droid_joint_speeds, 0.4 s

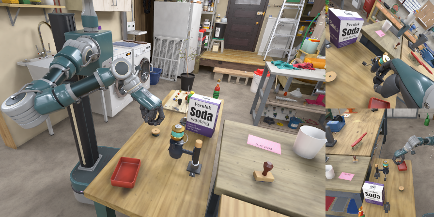R joints -11 71 23 130 -122 81 -142, 432 -347 177, 1 1 -100, 99 -14 1, 23, tips 14 28 124, 24 66 125, 6 66 125, -10 42 56, -22 42 51. Torso joints 606. Camera 538 -923 558, -10 87 -49, 99 14 5

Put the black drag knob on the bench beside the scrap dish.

[-0.46, -0.47, -0.21, 0.14, -0.83, -0.18, 0.24, 0.92, 0.000, 0.000, 0.000, 0.000, 0.000, 0.000, 0.000, 0.000, 0.000, 0.000, 0.000, 0.000, 0.000, 0.000, 0.000, -0.001]
